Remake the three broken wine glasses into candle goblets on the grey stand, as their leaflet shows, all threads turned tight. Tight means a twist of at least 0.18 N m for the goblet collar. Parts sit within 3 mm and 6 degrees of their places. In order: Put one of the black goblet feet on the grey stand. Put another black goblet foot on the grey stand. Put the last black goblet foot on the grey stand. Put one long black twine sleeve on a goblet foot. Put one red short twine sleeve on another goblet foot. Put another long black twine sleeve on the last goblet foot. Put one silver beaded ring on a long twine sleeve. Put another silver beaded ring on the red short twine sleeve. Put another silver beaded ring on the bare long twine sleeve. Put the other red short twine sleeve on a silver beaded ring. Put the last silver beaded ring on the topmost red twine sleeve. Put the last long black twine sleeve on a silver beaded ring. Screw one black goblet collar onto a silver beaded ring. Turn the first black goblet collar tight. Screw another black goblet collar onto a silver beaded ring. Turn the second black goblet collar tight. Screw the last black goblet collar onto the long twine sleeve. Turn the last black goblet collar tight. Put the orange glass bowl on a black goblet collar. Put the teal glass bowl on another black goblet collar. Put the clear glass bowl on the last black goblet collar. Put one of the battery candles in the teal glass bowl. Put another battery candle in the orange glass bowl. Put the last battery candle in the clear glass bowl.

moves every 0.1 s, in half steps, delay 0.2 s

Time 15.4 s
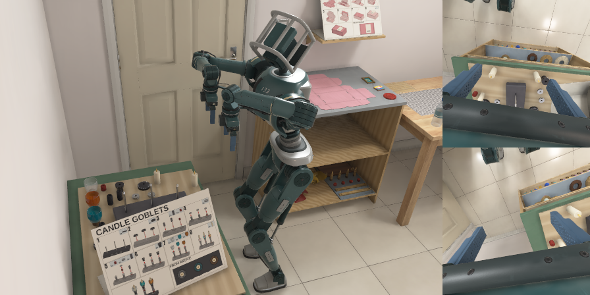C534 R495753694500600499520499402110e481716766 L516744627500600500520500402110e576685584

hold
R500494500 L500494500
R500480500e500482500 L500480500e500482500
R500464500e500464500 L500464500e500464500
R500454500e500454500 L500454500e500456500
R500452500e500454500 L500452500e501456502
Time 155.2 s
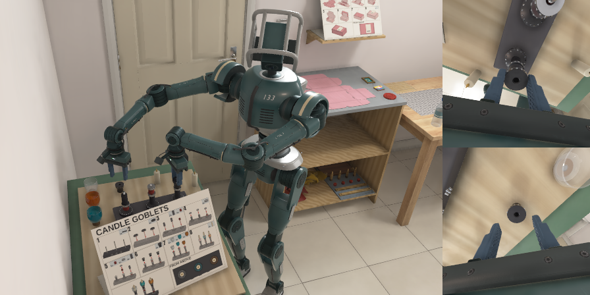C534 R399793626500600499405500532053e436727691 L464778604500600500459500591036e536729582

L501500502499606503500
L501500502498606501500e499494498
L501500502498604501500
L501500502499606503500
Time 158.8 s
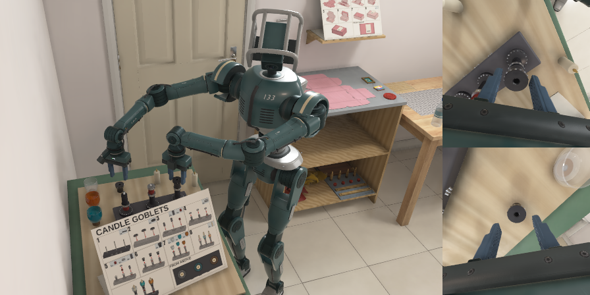C534 R399793626500600499405500532053e436727691 L464778605500600500592500461047e535723580

L500500500501396497500
L500502500500396500500
L500500500500396500500
L502500499501394497500
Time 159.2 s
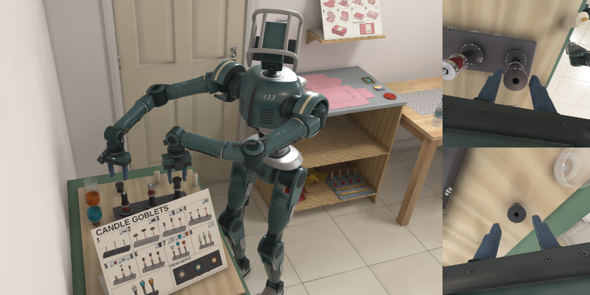C534 R399793626500600499405500532053e436727691 L464778604500600500592500539047e535725581

L500500500501394497500
L500500500500396500500
L500500500500396500500e502516504
L500500500502396499500
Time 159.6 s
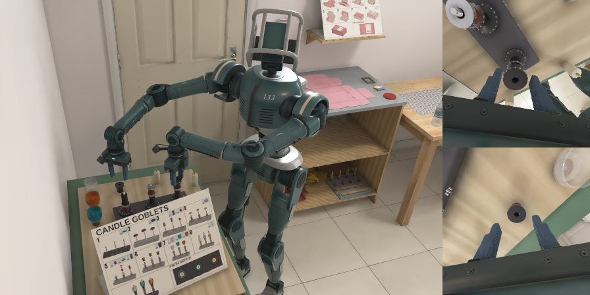C534 R399793626500600499405500532053e436727691 L464778605501600500536500593047e535726581

L500500500502394499500
L500500500499394498500
L500500500499396498500
L500500500502396499500
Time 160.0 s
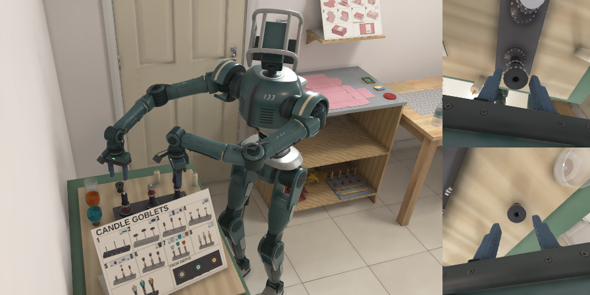C534 R399793626500600499405500532053e436727691 L464778604500600500458500591047e536729582

L500500500502396499500
L500500500501396497500
L500500500501394497500e500518509
L500500500500396500500
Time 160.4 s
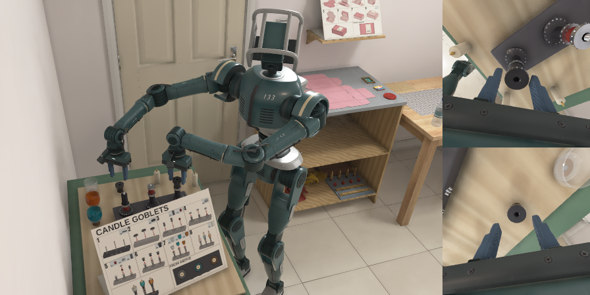C534 R399793626500600499405500532053e436727691 L464778604500600500406500534047e536732583

L500500500500396500500
L500500500502396499500
L500502500501398497500
L499500498501432497500
